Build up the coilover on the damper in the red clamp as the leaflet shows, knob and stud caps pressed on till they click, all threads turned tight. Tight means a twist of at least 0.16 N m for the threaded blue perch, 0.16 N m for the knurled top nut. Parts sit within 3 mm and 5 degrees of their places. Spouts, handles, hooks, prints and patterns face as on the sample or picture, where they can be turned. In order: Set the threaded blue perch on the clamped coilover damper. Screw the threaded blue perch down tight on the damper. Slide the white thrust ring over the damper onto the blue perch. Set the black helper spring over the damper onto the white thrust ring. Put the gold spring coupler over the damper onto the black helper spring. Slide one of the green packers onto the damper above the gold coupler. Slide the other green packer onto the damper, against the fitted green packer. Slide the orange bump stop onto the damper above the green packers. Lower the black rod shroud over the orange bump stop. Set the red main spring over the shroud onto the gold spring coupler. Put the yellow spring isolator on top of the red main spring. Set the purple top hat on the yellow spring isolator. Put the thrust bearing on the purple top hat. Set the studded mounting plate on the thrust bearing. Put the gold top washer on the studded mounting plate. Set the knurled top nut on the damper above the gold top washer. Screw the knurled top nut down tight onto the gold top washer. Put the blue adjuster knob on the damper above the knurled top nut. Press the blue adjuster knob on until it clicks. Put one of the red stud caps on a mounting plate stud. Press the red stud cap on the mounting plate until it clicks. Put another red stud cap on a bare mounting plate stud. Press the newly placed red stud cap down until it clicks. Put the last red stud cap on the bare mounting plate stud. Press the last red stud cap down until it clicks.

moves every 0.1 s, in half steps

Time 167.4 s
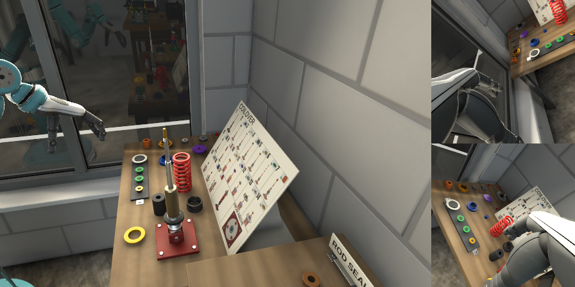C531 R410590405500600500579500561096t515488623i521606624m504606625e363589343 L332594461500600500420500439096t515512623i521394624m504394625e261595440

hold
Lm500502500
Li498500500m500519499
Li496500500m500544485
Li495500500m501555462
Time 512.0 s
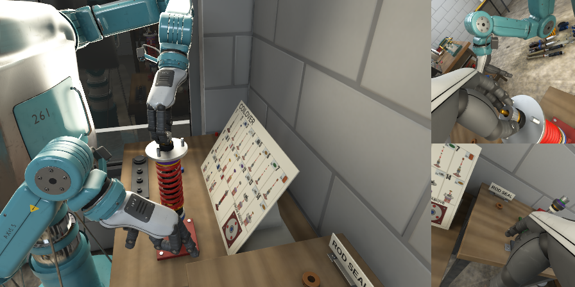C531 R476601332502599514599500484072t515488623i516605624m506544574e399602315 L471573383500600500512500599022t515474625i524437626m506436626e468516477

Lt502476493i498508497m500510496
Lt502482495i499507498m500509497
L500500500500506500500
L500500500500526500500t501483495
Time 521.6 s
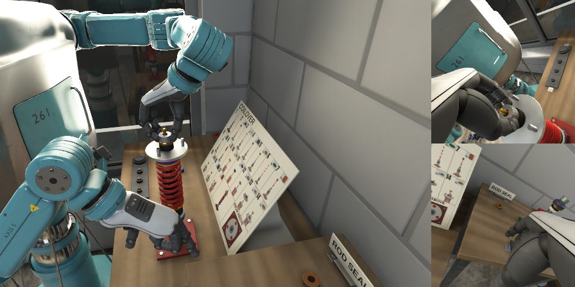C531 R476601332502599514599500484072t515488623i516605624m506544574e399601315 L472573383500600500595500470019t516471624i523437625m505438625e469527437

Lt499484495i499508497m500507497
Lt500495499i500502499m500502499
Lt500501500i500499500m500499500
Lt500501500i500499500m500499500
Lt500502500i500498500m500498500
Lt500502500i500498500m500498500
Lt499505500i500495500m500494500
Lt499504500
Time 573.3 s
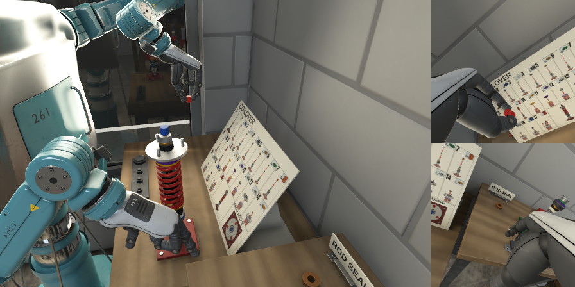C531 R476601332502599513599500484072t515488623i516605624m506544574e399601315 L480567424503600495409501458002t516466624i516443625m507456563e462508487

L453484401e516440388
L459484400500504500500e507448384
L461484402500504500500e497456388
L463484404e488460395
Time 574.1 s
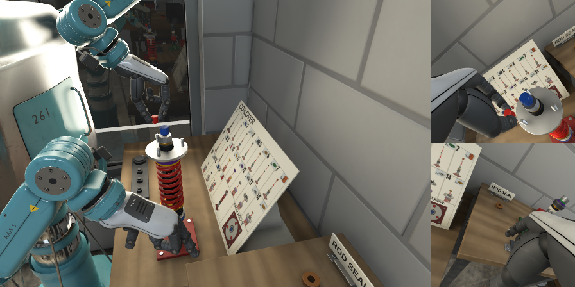C531 R476601332502599514599500484072t515488623i516605624m506544574e399602315 L466566390502600496408501461002t516466624i516443625m507456563e462496448

L500532498
hold
hold
hold
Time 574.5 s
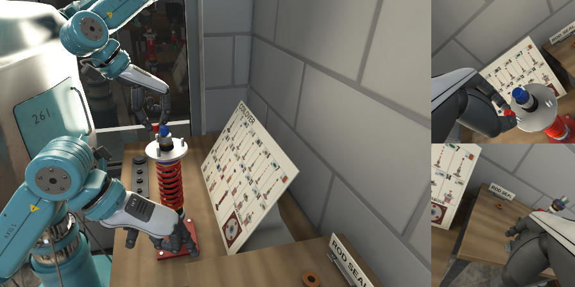C531 R476601332502599514599500484072t515488623i516605624m506544574e399602315 L466570390502600495408500461002t516466624i516443625m507456563e464498447

L502506502
L502512504
L502516504
L500516502
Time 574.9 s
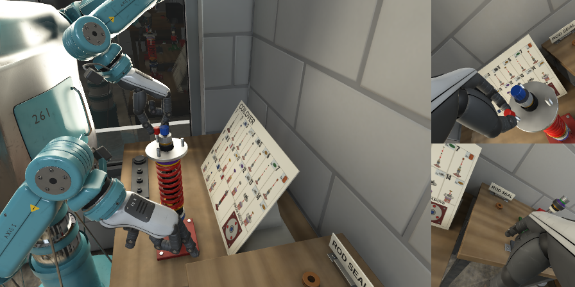C531 R476601332502599514599500484072t515488623i516605624m506544574e399602315 L466573391502600495408500461002t516466624i516443625m507456563e464499447

L500518500
L500516498
L500510500
L500504500
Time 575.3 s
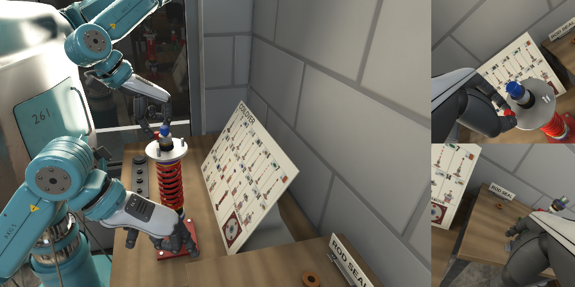C531 R476601332502599514599500484072t515488623i516605624m506544574e399602315 L466575391502600495408500461002t516466624i516443625m507456563e465501446

hold
hold
Lt501494498i501506498
Lt501500500i500501500
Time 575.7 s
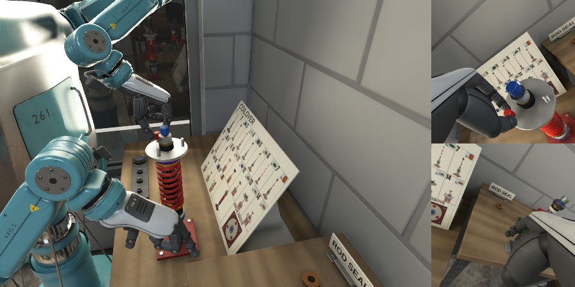C531 R476601332502599514599500484072t515488623i516605624m506544574e399602315 L466575391502600495408500461002t516467624i516443625m507456563e465501446

Lt500501500i500499500
Lt500501500i500498500
Lt500502500i500498500
Lt500503500i500497500
Lt500503500
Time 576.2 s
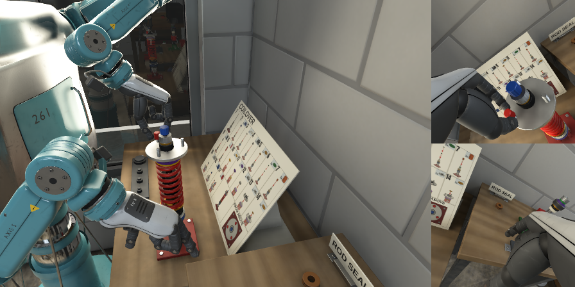C531 R476601332502599514599500484072t515488623i516605624m506544574e399602315 L466576391502600495408500461006t516469624i516440625m507456563e465501446

Lt499501500i499496500m500502503
Lm500501507
Lt499500500i499497500m500499506
L500492500m500500504
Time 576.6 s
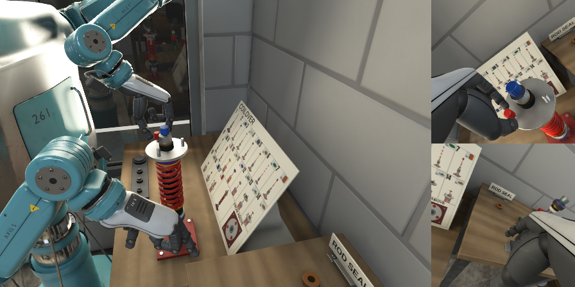C531 R476601332502599514599500484072t515488623i516605624m506544574e399602315 L466576391502600495408500461010t515471624i515436625m507457569e465501446

L500478500m500500502
L502474500504500502500m499500502
L502482498509500505500m499500502
L500492498509500505500m500500502
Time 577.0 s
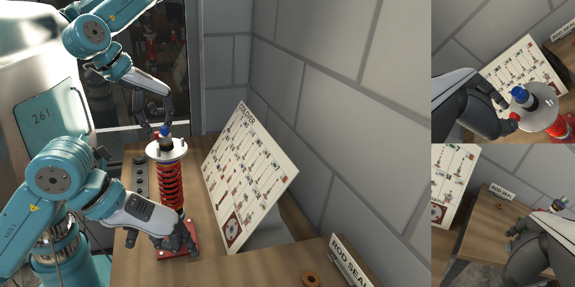C531 R476601332502599514599500484072t515488623i516605624m506544574e399602315 L466571391501600498408500461010t515471624i515435625m506457571e464499446

L500496498m500500502
L500498500502500500500m500500502
L500500500
Lt500496500i500505500m500499501
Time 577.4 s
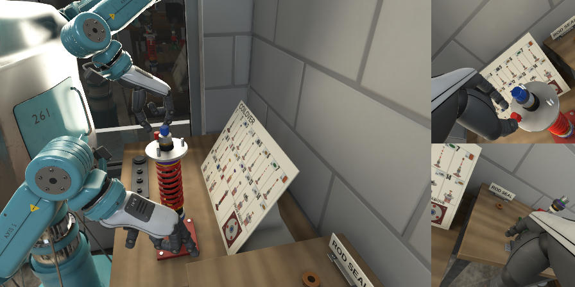C531 R476601332502599514599500484072t515488623i516605624m506544574e399602315 L466571390500600500408500461010t515471624i515435625m506457573e464499446

Lm500499501
Lt500496500i501505500
Lt500496500i501506500
Li501505500
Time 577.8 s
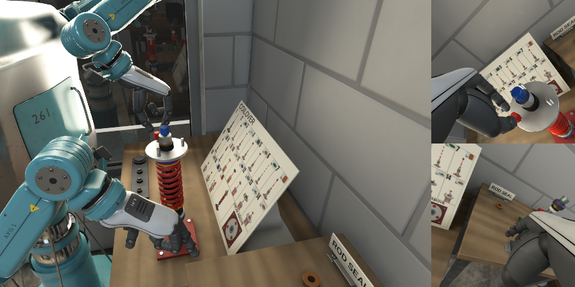C531 R476601332502599514599500484072t515488623i516605624m506544574e399602315 L466571390500600500408500461003t515466624i516441626m506456574e464499446

Lt500497500i500506500
Lt500496500i501506500
hold
Lt500496500i501504499
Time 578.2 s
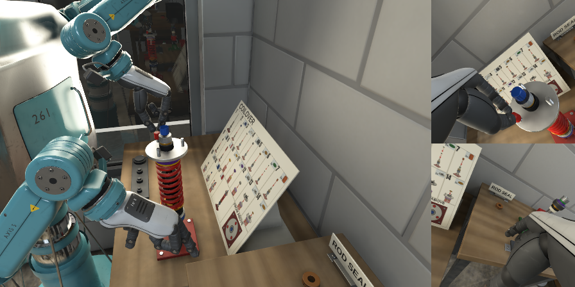C531 R476601332502599514599500484072t515488623i516605624m506544574e399602315 L466571390500600500408500461000t515462624i517447626m506456574e464499446

Lt500496500
Lt500496500i500501500
Lt500499499i500502499
Lt500496498i500506498m500500498
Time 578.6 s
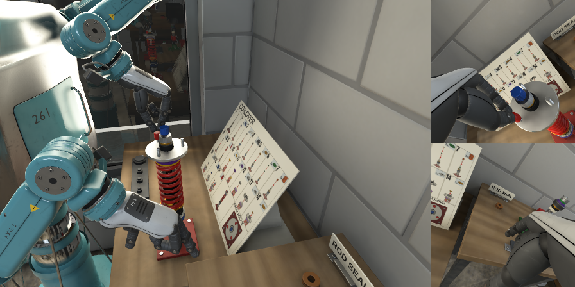C531 R476601332502599514599500484072t515488623i516605624m506544574e399602315 L466571390500600500408500461000t515460625i517448626m506456574e464499446

Lm500500497
Lt500496499m500500497
Lm500500497
L502506500m500500497
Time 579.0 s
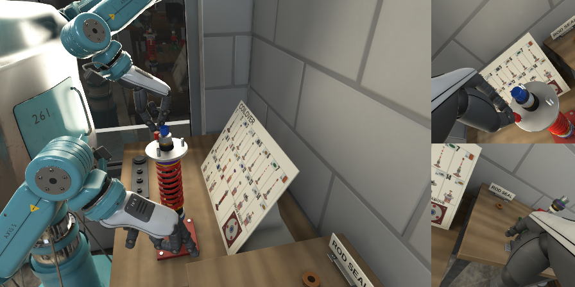C531 R476601332502599514599500484072t515488623i516605624m506544574e399602315 L466571390500600500408500461000t515461624i517449625m506456570e464499446

L502512502
L502514502
L500514502t501494498i501506498
L500518500t502489497i502511496m500500499
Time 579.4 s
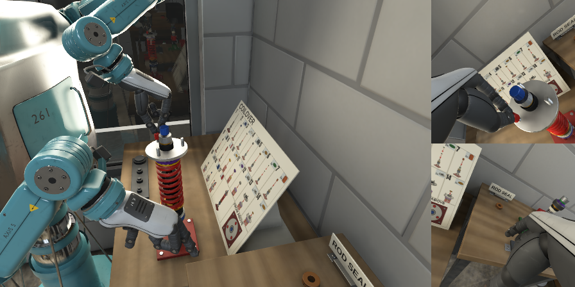C531 R475601332502599514599500484072t515488623i516605624m506544574e399602315 L466572391500600500408500461000t515460624i517449625m506456569e464500445

L500522500t502487496i503514495m500500497
L500526502
L502530500m500500497
L502528500t501491497i497506497m500499498e501506490
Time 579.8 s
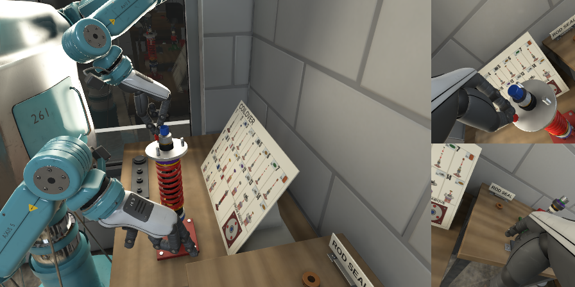C531 R475601332502599514599500484072t515488623i516605624m506544574e399602315 L466573390500600499408500461000t512458623i522453625m506456565e464500445

L502524504t502493498i496504498m500499500e499502492
L503506506t505491498i498507497m500500501e500500500
L499486510t508488497i501511495m500501500e496492504
L499468512m500500499
